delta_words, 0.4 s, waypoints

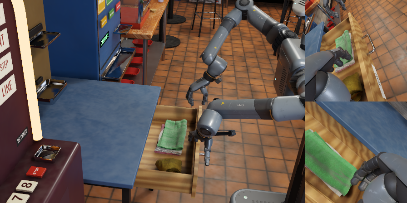R 259 898 1634, 12 99 -1, -99 12 9, 38, tips 17 19 123, 26 74 125, 6 74 124, -15 74 121. L 227 875 1172, -1 100 -6, 7 -6 -100, 96, tips 17 36 107, 32 -130 106, 6 -131 108, -21 -131 104. Base. Camera 1705, 2 48 88, 100 -3 0

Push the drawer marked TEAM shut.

R right 0 open 4t547536486i504543491m500538501r498526500 L right 0t500501499i500500500m500500500r500500500 B500500500
